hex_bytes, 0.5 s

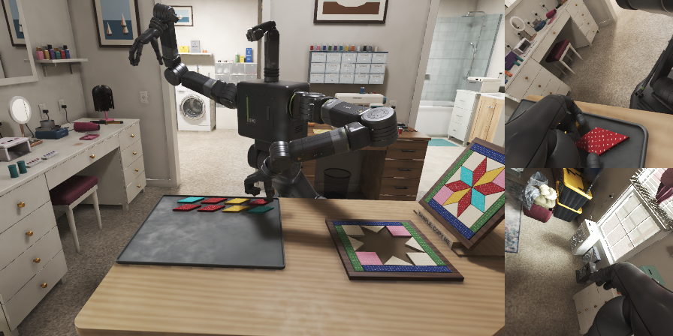R -435 40 1369, 0 100 0, -67 0 -74, 96, tips 15 -12 123, 21 106 124, 4 106 125, -13 107 122, -28 104 102. L 32 494 1000, 0 100 0, 68 0 -73, 26, tips 16 -19 106, 16 -75 108, 6 -43 74, -10 -41 66, -22 -39 60. Base. Camera 514, 0 35 94, 100 -1 0

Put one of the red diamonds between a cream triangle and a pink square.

8047FB7FE80080080000080080080080080080080080080080080080080080080082A8028C180080080FBB8800800800800800800800800800800800800800800800800800800
